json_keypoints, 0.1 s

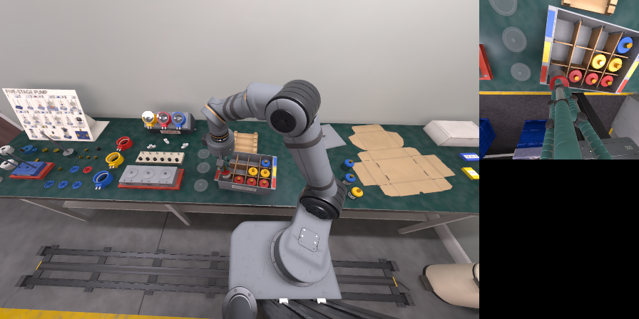R 404 236 160, -1 -1 -100, 70 -72 0, 15. Base. Head 0 54. Camera 13 169 765, 58 0 -81, 0 -100 0
{"arm": {"points": [404.8, 236.8, 279.7, 391.7, 248.6, 159.7, 416.1, 223.6, 159.7]}, "base": [0.0, 0.0, 0.000], "head": [0.000, 0.950]}

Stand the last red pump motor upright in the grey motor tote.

{"arm": {"points": [404.8, 235.8, 269.7, 396.8, 242.3, 149.7, 410.9, 227.9, 149.7]}, "head": [-0.002, 0.950]}
